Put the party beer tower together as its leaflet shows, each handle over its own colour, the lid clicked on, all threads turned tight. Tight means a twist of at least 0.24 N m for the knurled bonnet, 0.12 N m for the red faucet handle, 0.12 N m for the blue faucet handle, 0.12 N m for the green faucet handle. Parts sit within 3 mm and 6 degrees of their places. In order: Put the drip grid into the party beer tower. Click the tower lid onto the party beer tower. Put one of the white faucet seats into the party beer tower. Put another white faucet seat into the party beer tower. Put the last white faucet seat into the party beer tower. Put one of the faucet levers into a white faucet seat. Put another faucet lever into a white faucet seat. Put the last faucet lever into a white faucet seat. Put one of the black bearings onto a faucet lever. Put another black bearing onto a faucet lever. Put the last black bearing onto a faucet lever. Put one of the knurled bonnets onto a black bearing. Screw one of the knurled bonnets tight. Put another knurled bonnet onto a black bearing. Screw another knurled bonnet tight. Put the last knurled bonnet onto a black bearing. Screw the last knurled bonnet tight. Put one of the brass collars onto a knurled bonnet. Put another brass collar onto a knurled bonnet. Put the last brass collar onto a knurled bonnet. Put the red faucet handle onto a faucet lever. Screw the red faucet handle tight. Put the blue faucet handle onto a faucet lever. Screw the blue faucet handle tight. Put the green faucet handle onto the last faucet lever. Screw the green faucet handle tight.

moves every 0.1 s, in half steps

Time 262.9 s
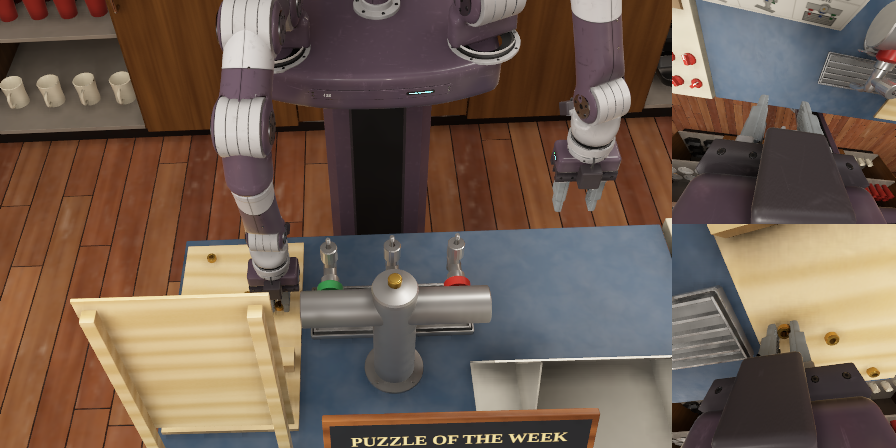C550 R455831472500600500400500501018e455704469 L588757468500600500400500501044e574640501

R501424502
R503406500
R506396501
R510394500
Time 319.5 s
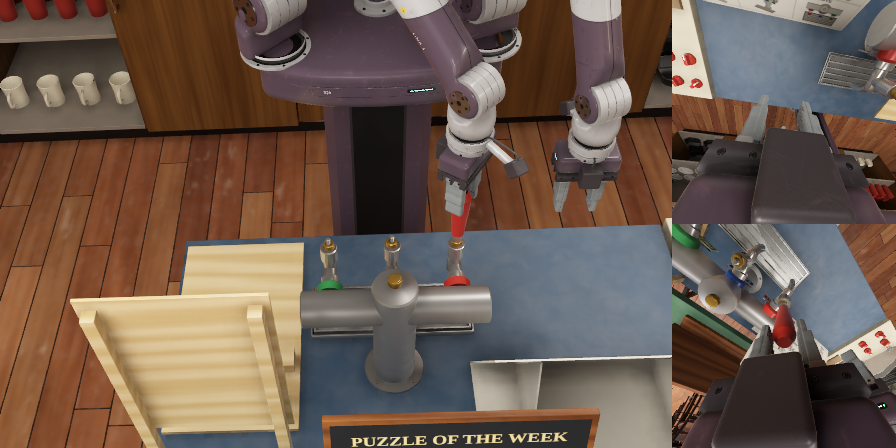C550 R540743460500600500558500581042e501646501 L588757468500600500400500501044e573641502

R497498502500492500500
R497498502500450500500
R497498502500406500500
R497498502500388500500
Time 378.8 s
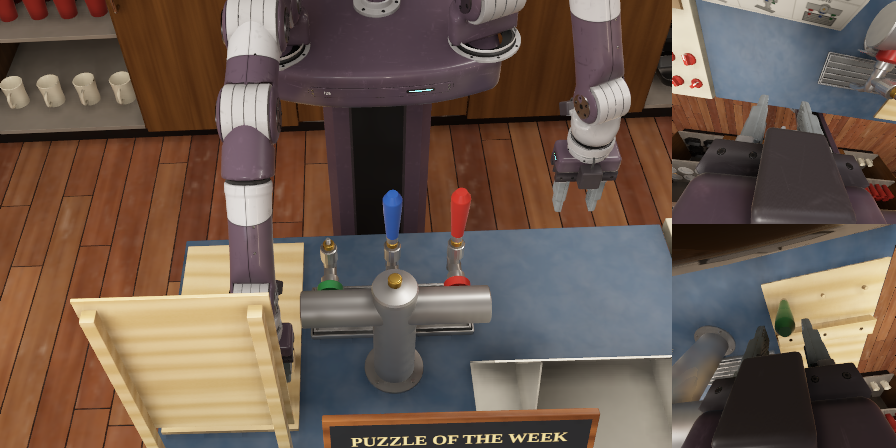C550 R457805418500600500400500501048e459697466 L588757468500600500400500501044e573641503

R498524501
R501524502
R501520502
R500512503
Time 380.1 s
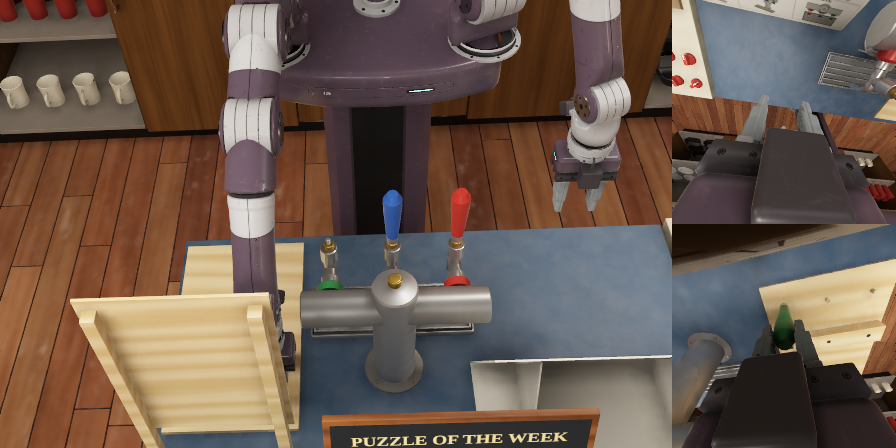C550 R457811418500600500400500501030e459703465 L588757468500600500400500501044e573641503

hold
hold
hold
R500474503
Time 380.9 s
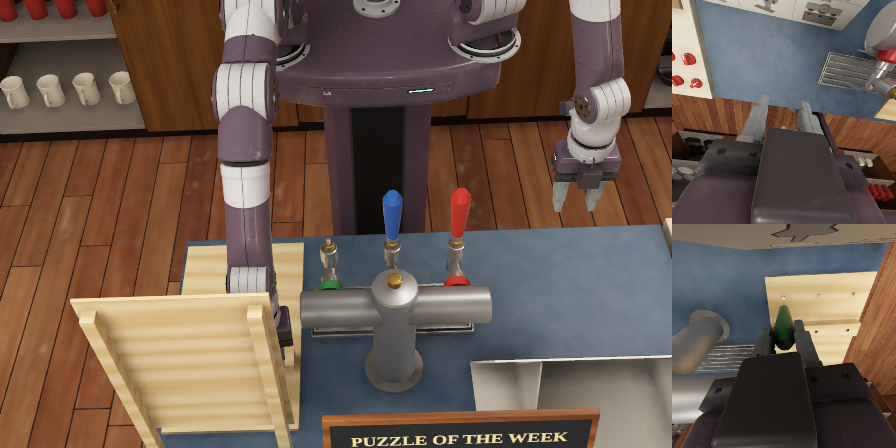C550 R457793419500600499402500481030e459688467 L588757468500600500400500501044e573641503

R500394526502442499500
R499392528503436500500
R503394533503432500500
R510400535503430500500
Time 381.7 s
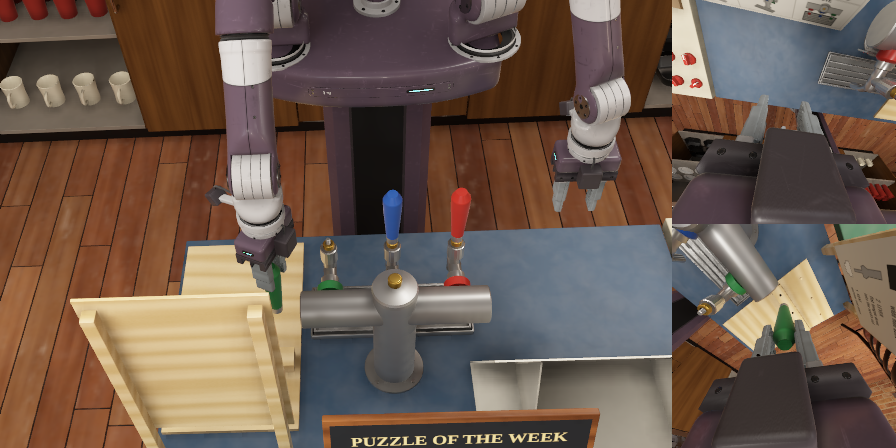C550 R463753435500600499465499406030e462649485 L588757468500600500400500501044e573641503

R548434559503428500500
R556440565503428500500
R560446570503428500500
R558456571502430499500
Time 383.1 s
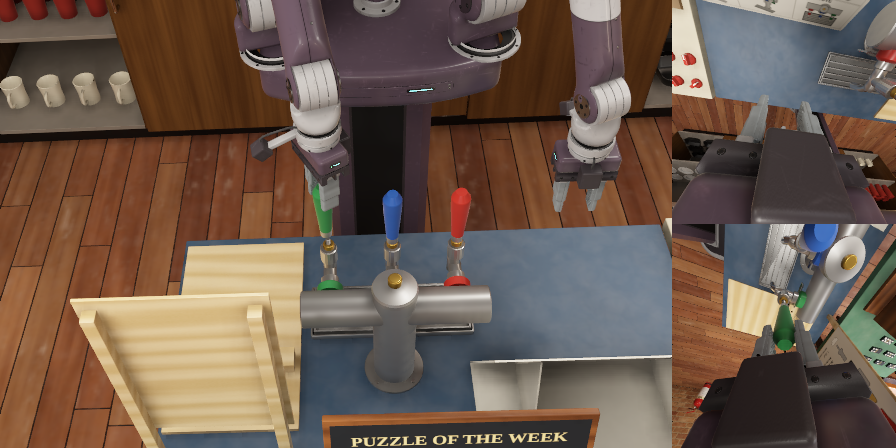C550 R484738460500600500549500413030e471632508 L588757468500600500400500501044e573641502

R500502503
R500506503
R498508504
R498508504
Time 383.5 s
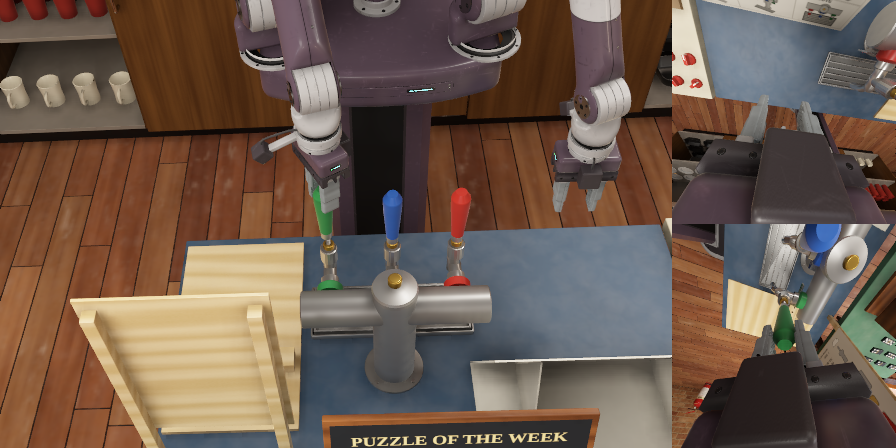C550 R484739460500600500549500413030e471633508 L588757468500600500400500501044e573641502

R500508503
R500510503
R500510503
R500508503
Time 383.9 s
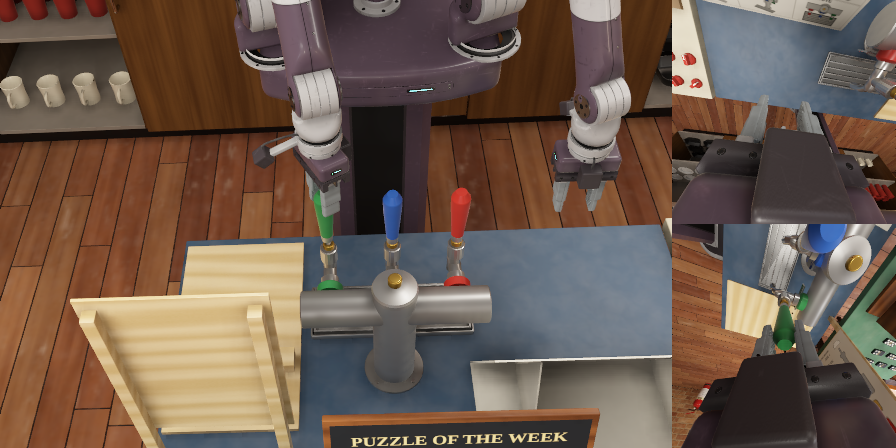C550 R484742460500600500549500413030e472634506 L588757468500600500400500501044e573641502

R498508501
R497508502
R498506504
R500498503
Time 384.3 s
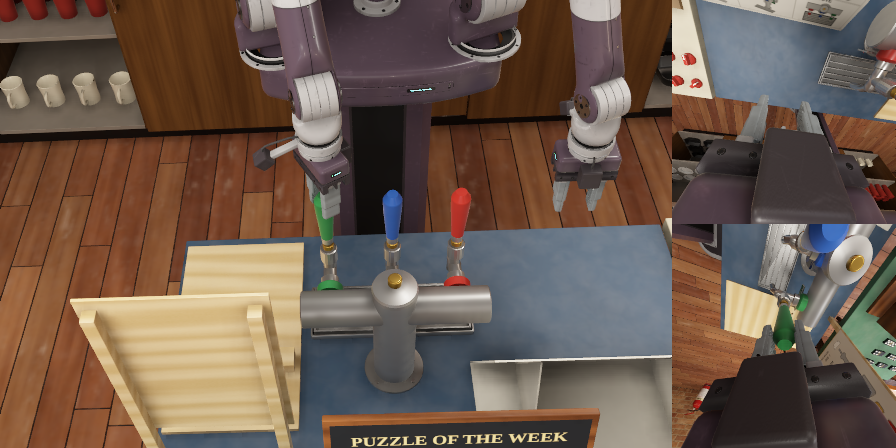C550 R484743460500600500549499413030e472634506 L588757468500600500400500501044e573641502

hold
hold
hold
hold
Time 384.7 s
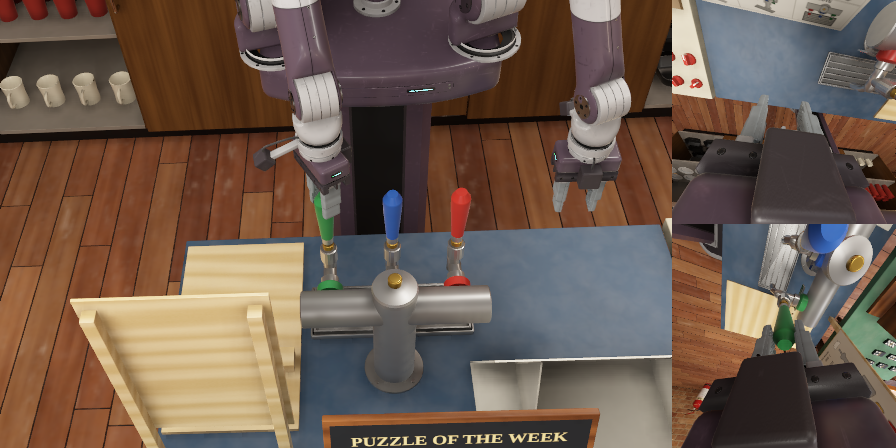C550 R484743460500600500549500413030e472634505 L588757468500600500400500501044e573641502

hold
R498498504500548500500
R500498503498596501500
R498498501498612501500
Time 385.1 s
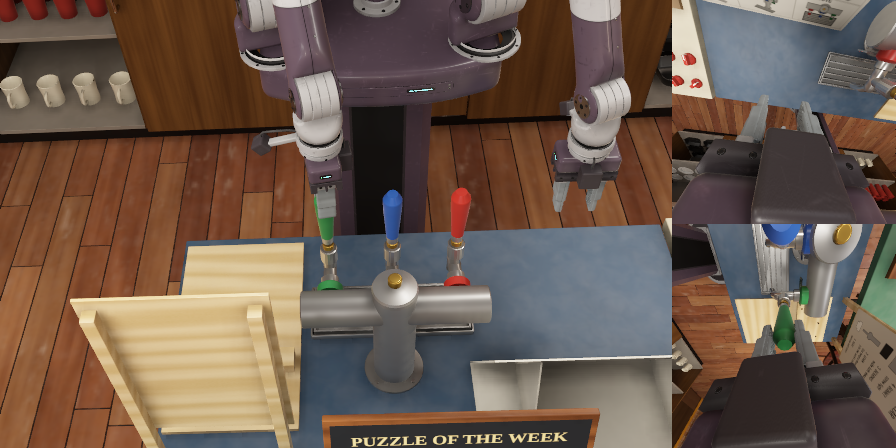C550 R484743460500600499505499400030e472634506 L588757468500600500400500501044e573641502

R498498501500612500500
R498498501500612500500
R500498503500614500500
R500498503500614500500
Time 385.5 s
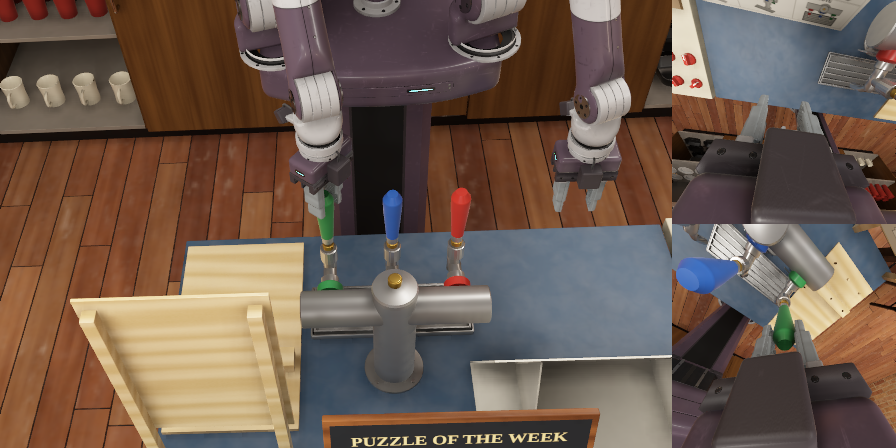C550 R484743460500600500428500431030e472634506 L588757468500600500400500501044e573641502

R500498503500616500500
R498498501500616500500
R498498501500614500500
R498498501500614500500
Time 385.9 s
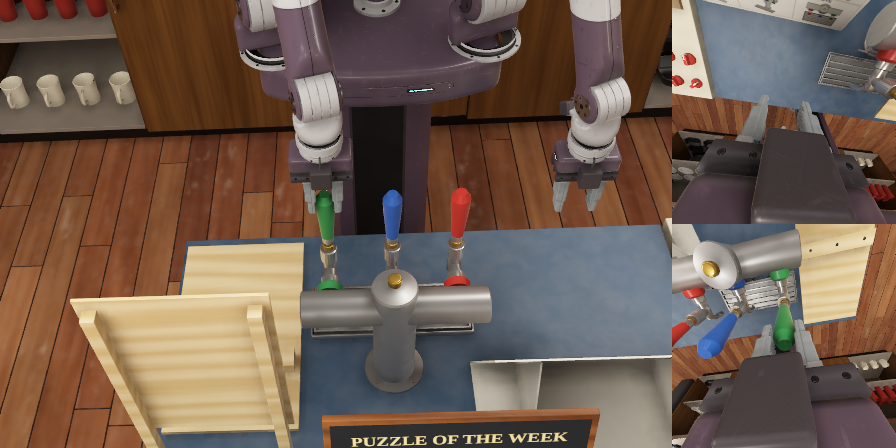C550 R484743460500600500401500511030e472634505 L588757468500600500400500501044e573641502

R498498501500614500500
R498498501498614501500
R500498503498614501500
R500498503498614501500
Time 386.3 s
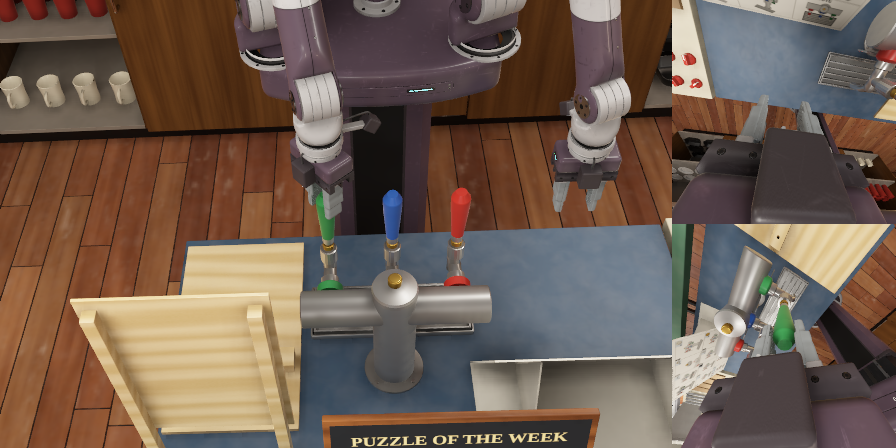C550 R484743460500600500444500583030e472634505 L588757468500600500400500501044e573641502

R498498501500612500500
R498498501500614500500
R498498501498614501500
R498498504498614501500
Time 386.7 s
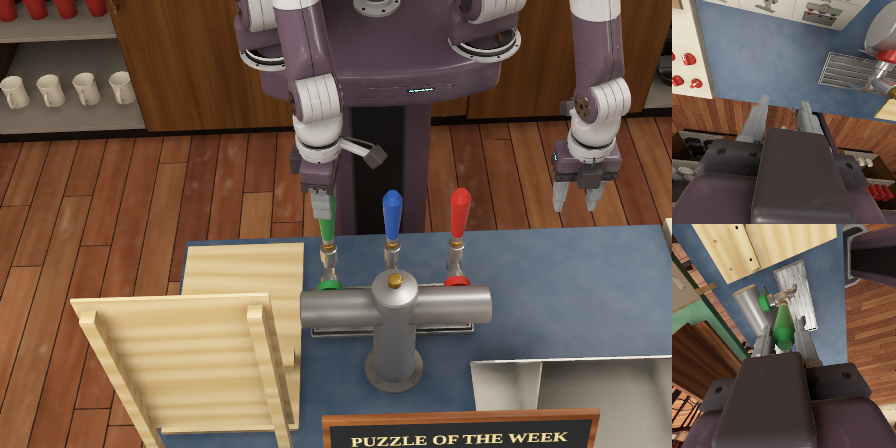C550 R484743460500600500527500596030e472635505 L588757468500600500400500501044e573641502

R498498504497614500500
R498498501498614501500
R498498501500608500500
R498498501498568501500
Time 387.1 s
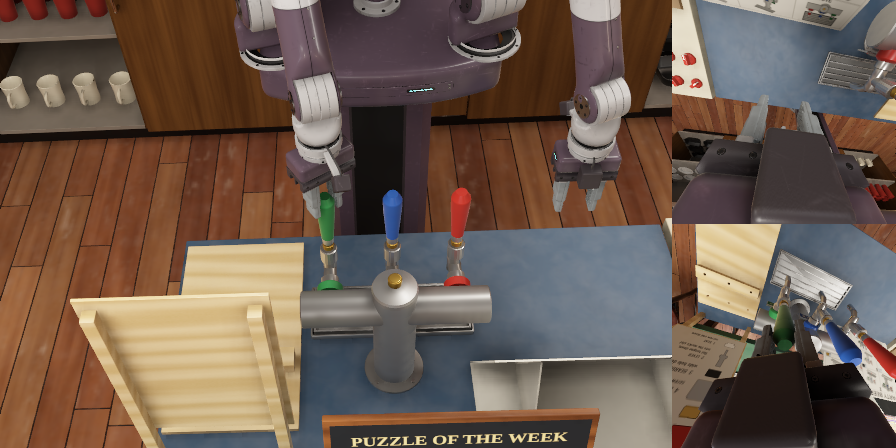C550 R484743460500600500588500548030e472635505 L588757468500600500400500501044e573641502

R500500503498526501512
R500500503500506500500
hold
R497498502
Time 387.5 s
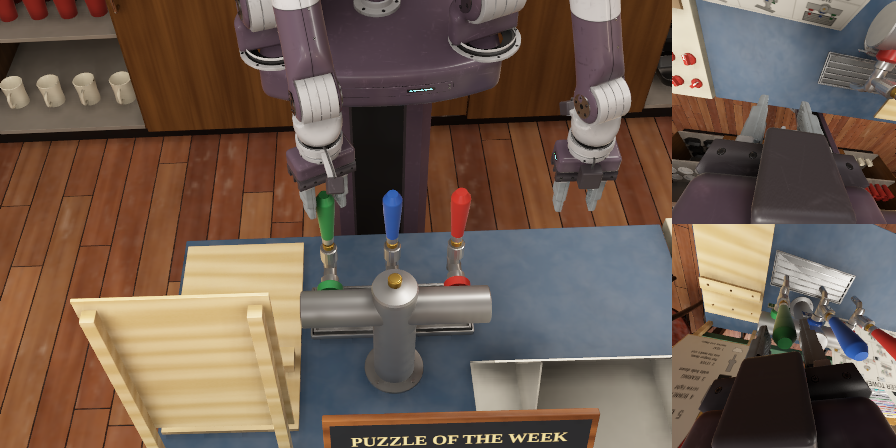C550 R484743460500600500590500543042e472635505 L588757468500600500400500501044e573641502

R497498502498492501500
R498498501500450500500
R500498503500406500500
R500498503500388500500
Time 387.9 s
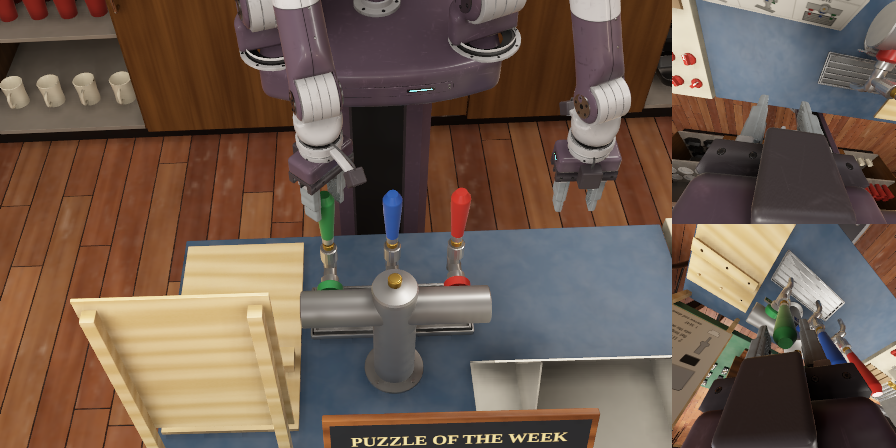C550 R484743460500600500561500580042e472634505 L588757468500600500400500501044e573641502

R498498501502384499500
R498500501502382499500
R498500501500384497500
R500498503500384497500
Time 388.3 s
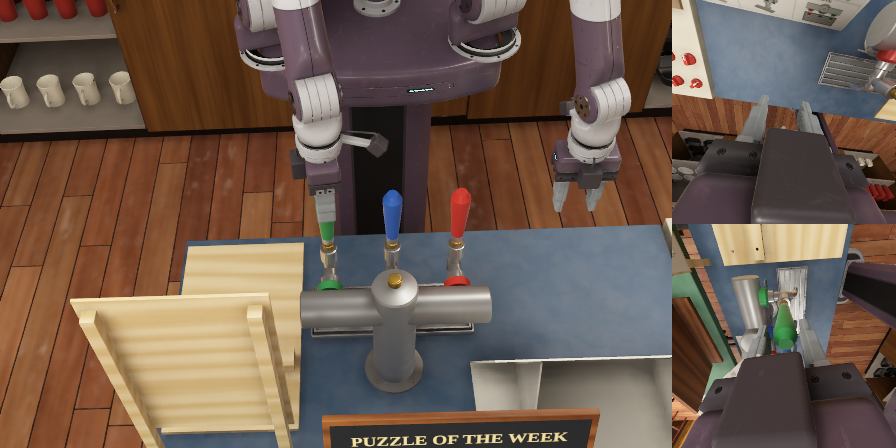C550 R484743460500600500477500597042e472635505 L588757468500600500400500501044e573641502

R498498504500384500500
R498498504500384500500
R500498503502384499500
R498498501502384499500
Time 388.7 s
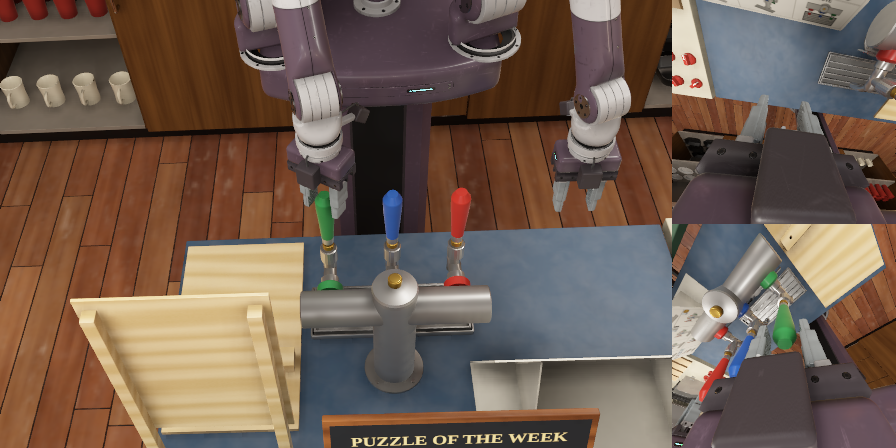C550 R484743460500600500410500544042e472634505 L588757468500600500400500501044e573641502

R498500501500382500500
R498500501500382500500
R500498503500384500500
R500498503502384499500
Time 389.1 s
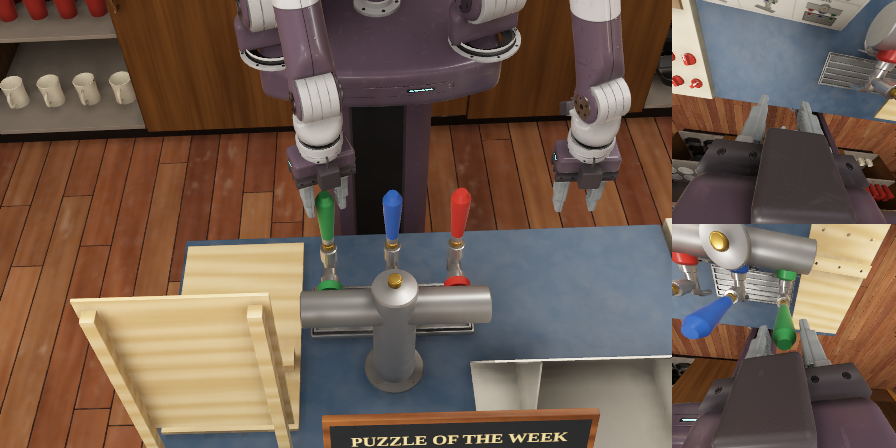C550 R484743460500600500409500458042e472634505 L588757468500600500400500501044e573641502

R500498503502384499500
R498498501500384500500
R498498501500384500500
R498498504500384500500
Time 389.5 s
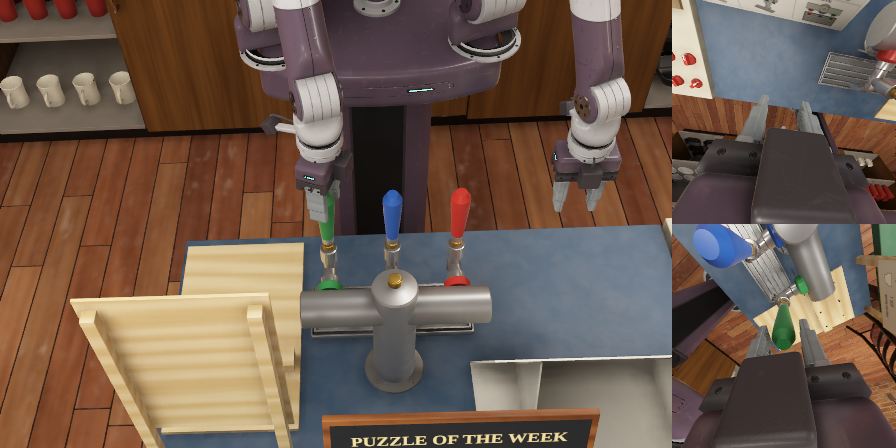C550 R484743460500600500475500403042e472634505 L588757468500600500400500501044e573641502

R498498504500384500500
R498500501502384499500
R498500501502384499500
R498498501499384498500
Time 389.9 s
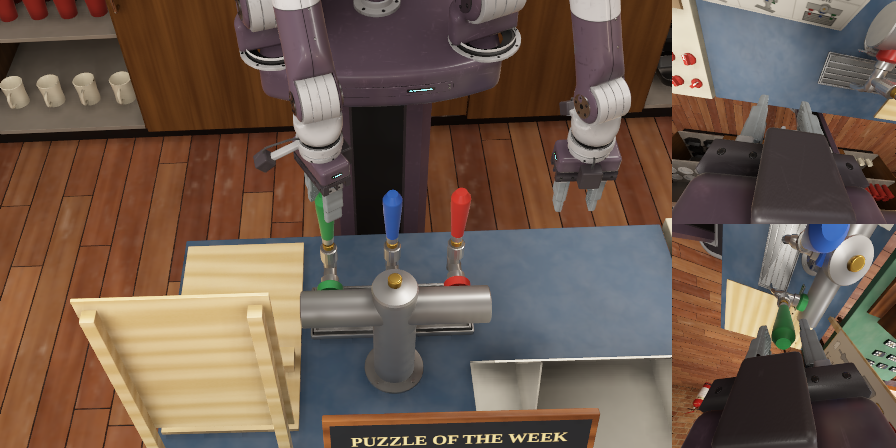C550 R484743460500600500559500419042e472634505 L588757468500600500400500501044e573641502

R500498503499384498500
R498498504500384500500
R498498504500392500500
R498498501500432500500
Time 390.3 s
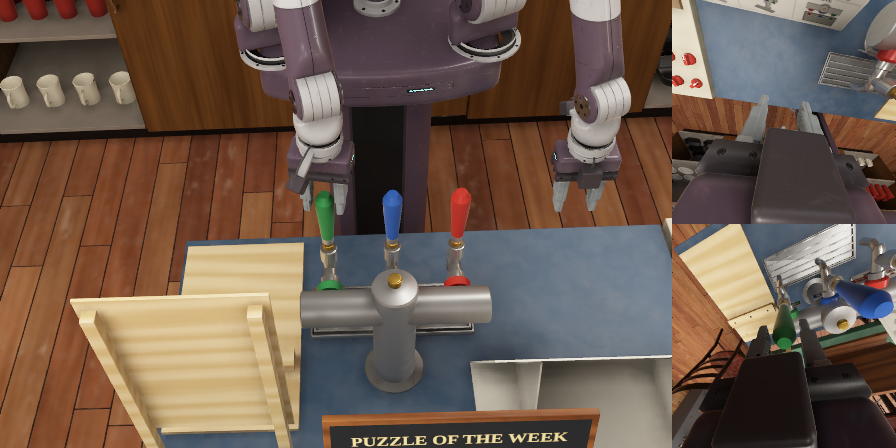C550 R484743460500600500599500487042e472634505 L588757468500600500400500501044e573641502

R498500501500474500460
R498500501500494500460
R500498503500500500469
hold
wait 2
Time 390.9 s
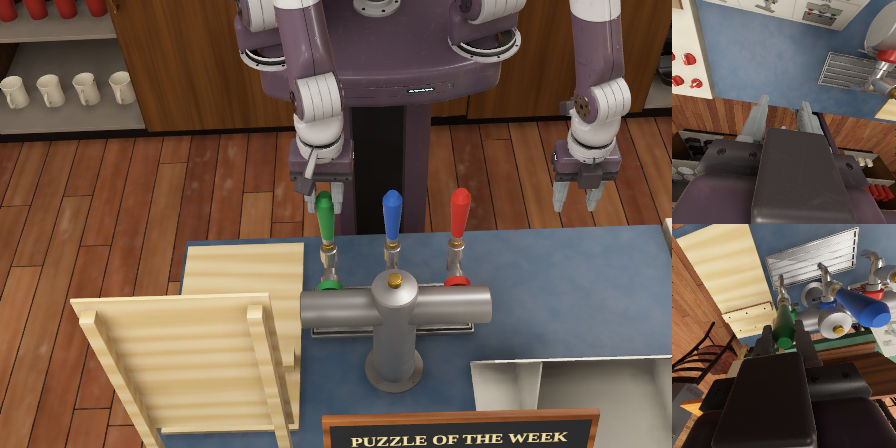C550 R484743460500600500600500493030e472634505 L588757468500600500400500501044e573641502

R498498501499550498500
R498500501499598498500
R498500501500614500500
R500500503500616500500
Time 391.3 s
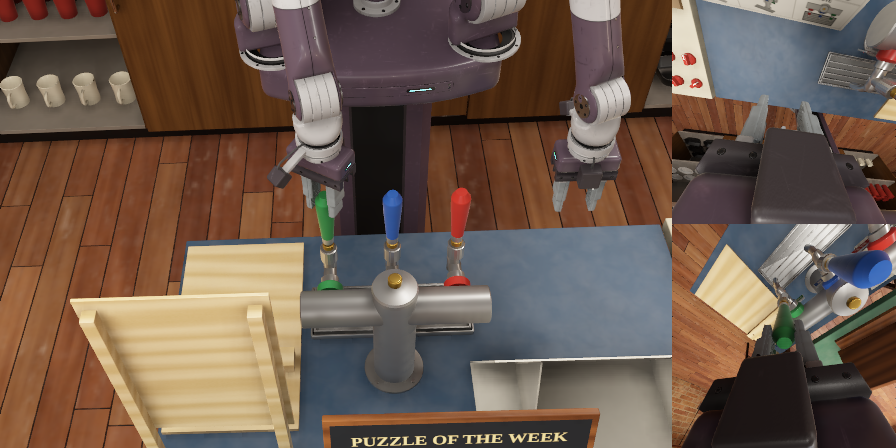C550 R484743460500600500579500439030e472634505 L588757468500600500400500501044e573641502

R500498503498616501500
R500498503498616501500
R498498501500616500500
R498500501500616500500
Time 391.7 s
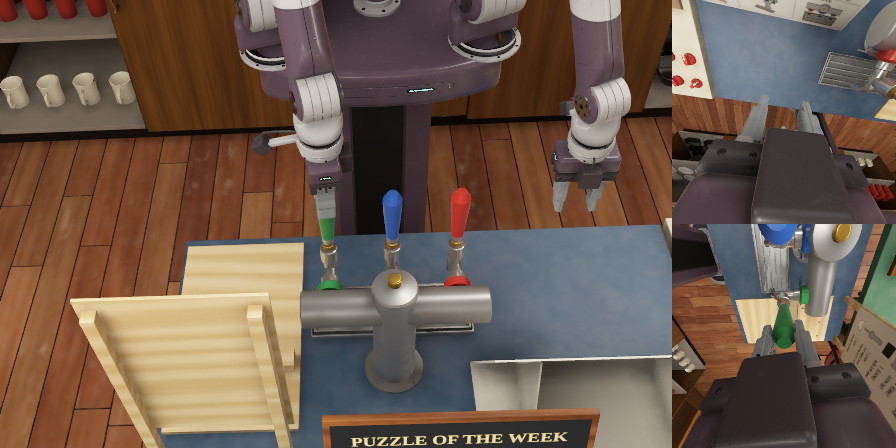C550 R484743460500600500503500400030e472634505 L588757468500600500400500501044e573641502

R498500501498616501500
R500500503498616501500
R498498501498616501500
R498498501498616501500
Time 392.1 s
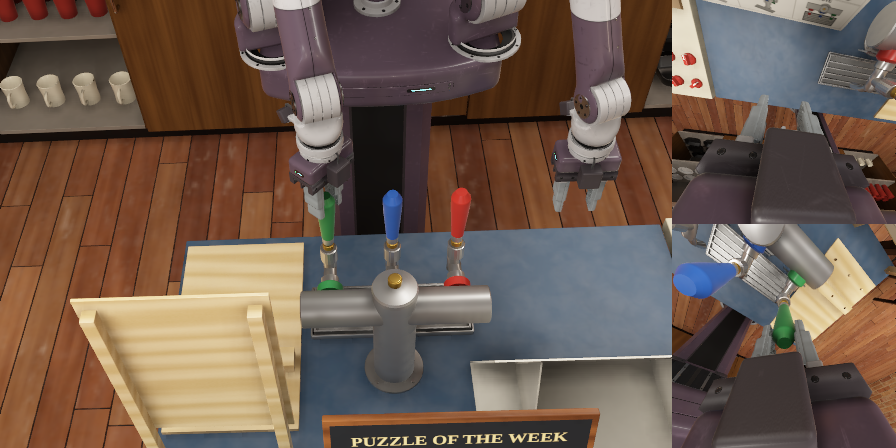C550 R484743460500600500425500434030e472634505 L588757468500600500400500501044e573641502

R498500501497616500500
R498500501498616501500
R497498502498616501500
R497498502498616501500
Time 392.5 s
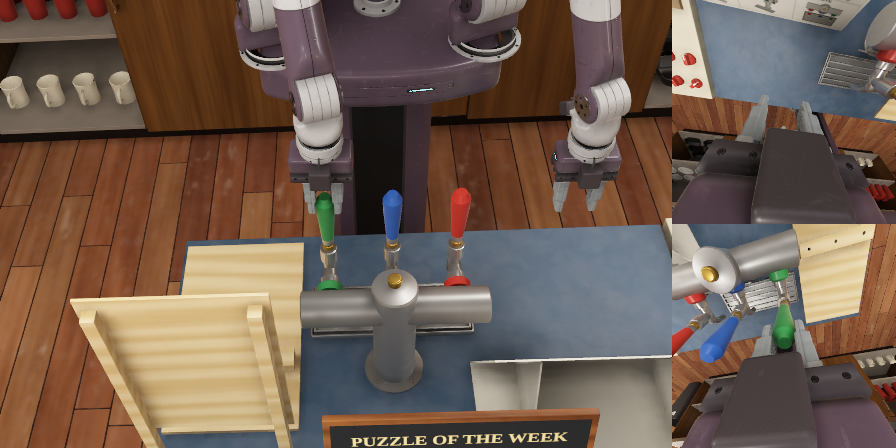C550 R484743460500600500401500516030e472634505 L588757468500600500400500501044e573641502

R498498504500616500500
R498500504500616500500
R498500504498616501500
R498500504498616501500
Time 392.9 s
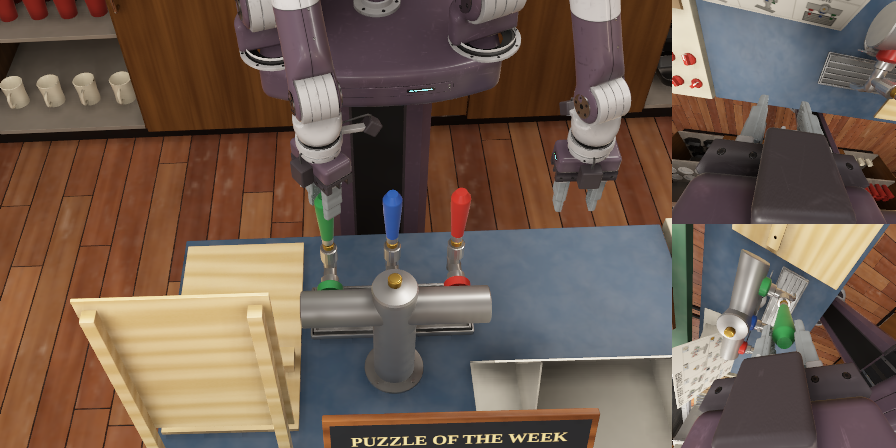C550 R484743460500600500450500587030e472634505 L588757468500600500400500501044e573641502

R500500503500616500500
R498500501500616500500
R498500501500616500500
R500500503498616501500
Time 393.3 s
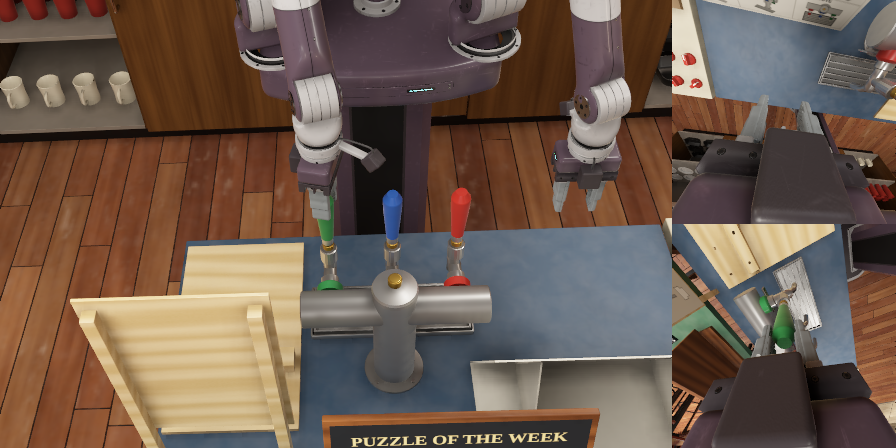C550 R484743460500600500535500594030e472635505 L588757468500600500400500501044e573641502

R500498503498616501500
R500498503500608500500
R498498501500568500500
R500498503500526500512
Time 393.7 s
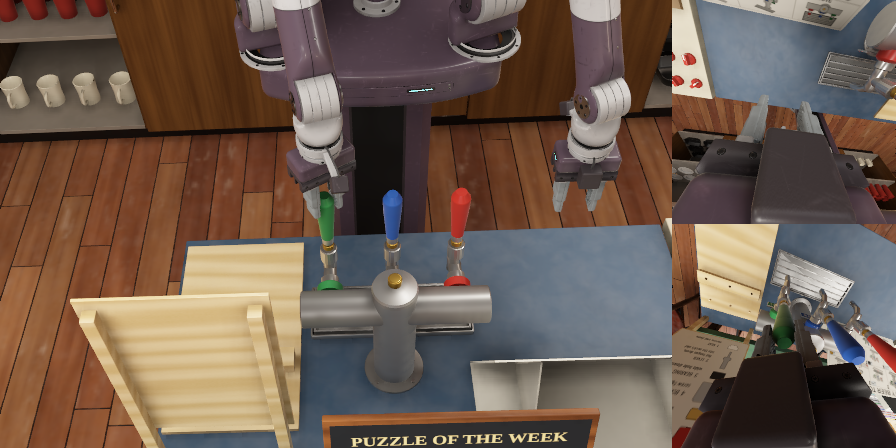C550 R484743460500600500588500547030e472635505 L588757468500600500400500501044e573641502

hold
hold
hold
R498500501500492500500
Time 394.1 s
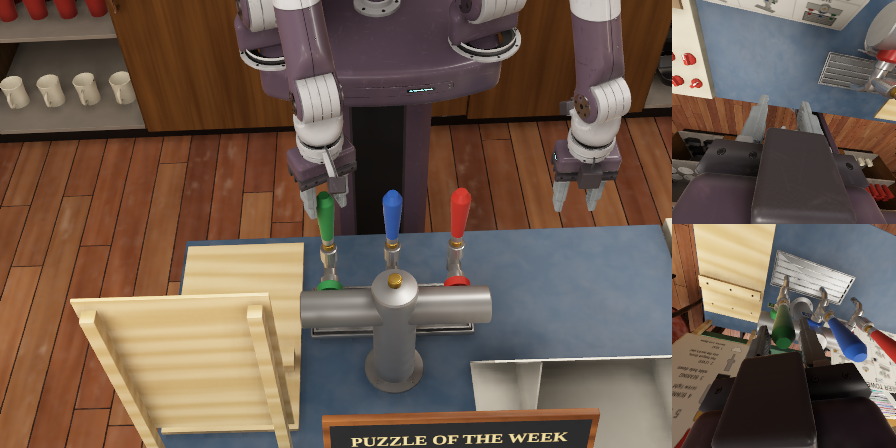C550 R484743460500600500590500545042e472634505 L588757468500600500400500501044e573641502

R498500501500450500500
R497498502500406500500
R497498502499388498500
R500498503500384497500
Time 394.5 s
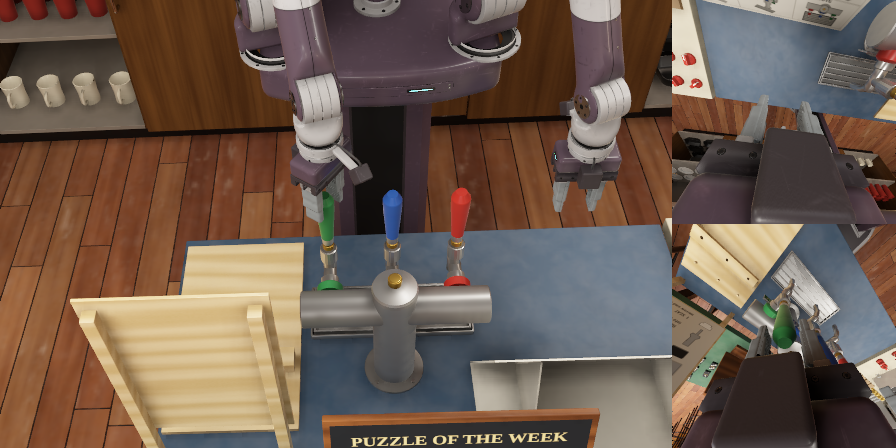C550 R484743460500600499550500586042e472634505 L588757468500600500400500501044e573641502

R500498503502384499500
R498498501500384500500
R498500501500384500500
R500500503502384499500
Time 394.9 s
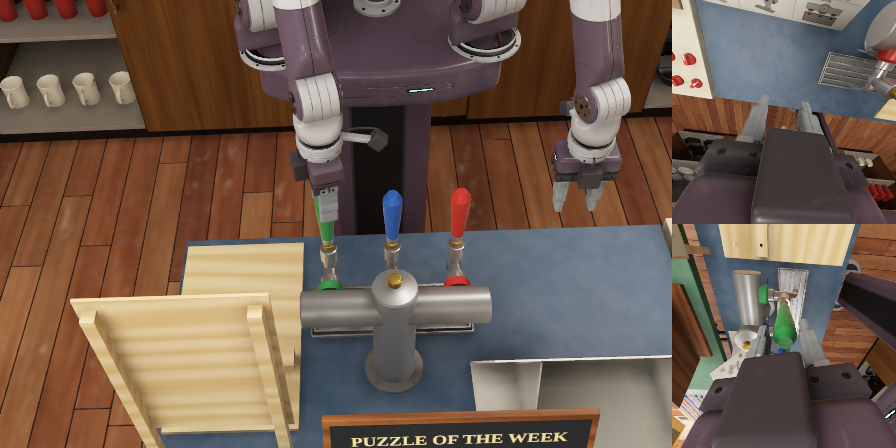C550 R484744460500600499465500594042e472634505 L588757468500600500400500501044e573641502

R500498503502384499500
R497498502500384500500
R497498502500382500500
R498498501502382499500
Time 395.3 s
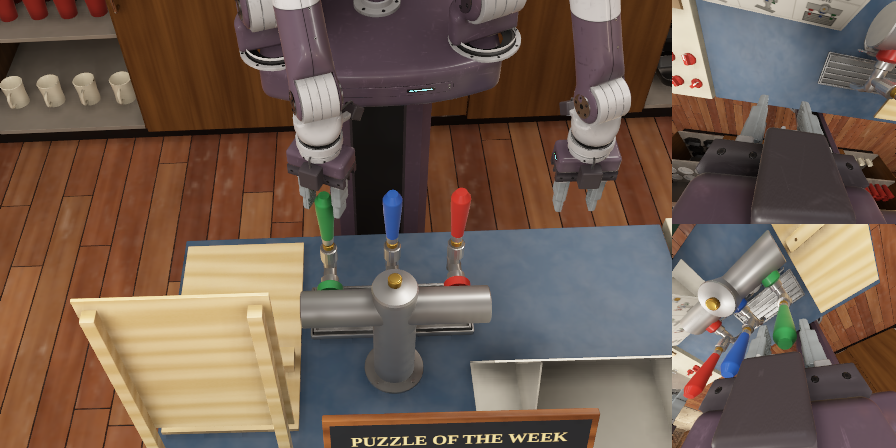C550 R484743460500600500405500532042e472634505 L588757468500600500400500501044e573641502

R498500501502384499500
R500500503500384500500
R500498503500384500500
R500498503500384500500
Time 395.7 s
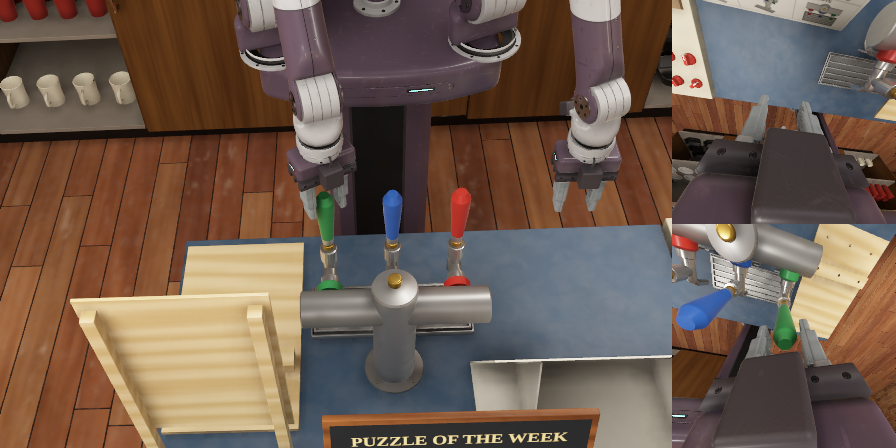C550 R484743460500600500415500447042e472634505 L588757468500600500400500501044e573641502

R497498502502384499500
R497500502502384499500
R498500501500384500500
R500498503500384500500
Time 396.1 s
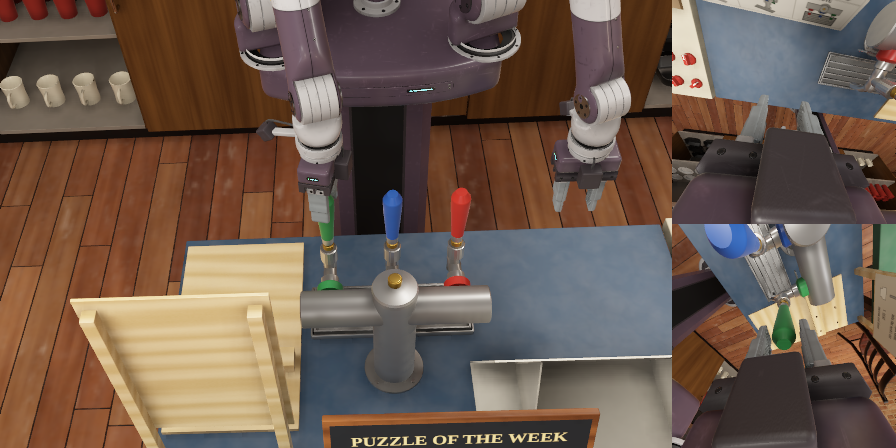C550 R484744460500600500487500401042e472634505 L588757468500600500400500501044e573641502

R500498503500384500500
R498498501499384498500
R498498501502384499500
R497498502502384499500
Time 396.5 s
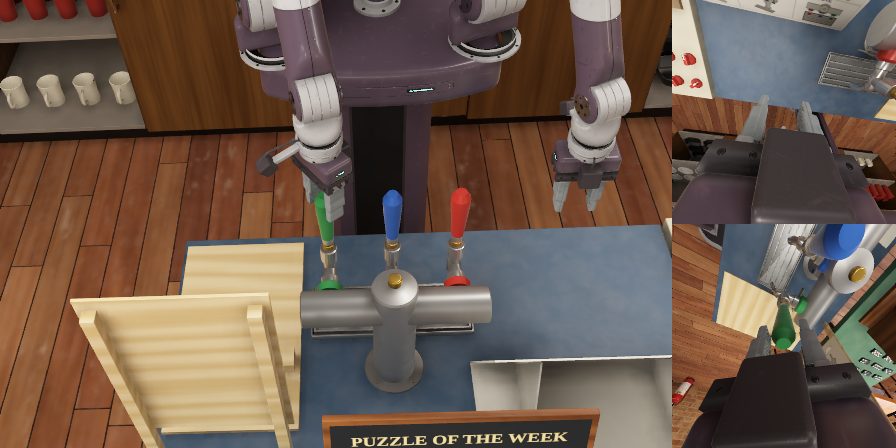C550 R484743460500600500569500427042e472634505 L588757468500600500400500501044e573641502

R498500501499384498500
R500500503499392498500
R500498503500432500500
R500498503500474500460
